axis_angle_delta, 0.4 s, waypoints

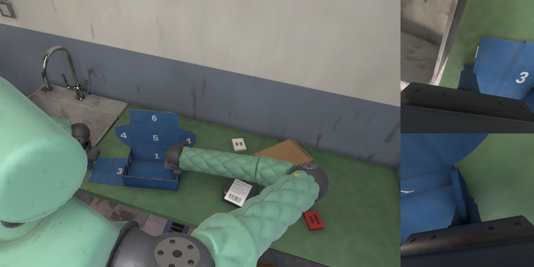R 721 -41 22, 41 7 -91, 18 -98 0, 9. L 622 356 16, 0 0 -100, 15 -99 1, 0. Base. Camera -113 -320 1111, 70 16 -70, 27 -96 4

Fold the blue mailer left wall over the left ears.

right position: 0.1 0.0 -0.5; rotation: 0.20 -0.97 -0.13 2.3; gripper: 0.7
left position: 0.1 -0.8 -0.5; rotation: 0.53 -0.70 -0.47 0.8; gripper: 0.3
base: 0.0 0.0 0.1
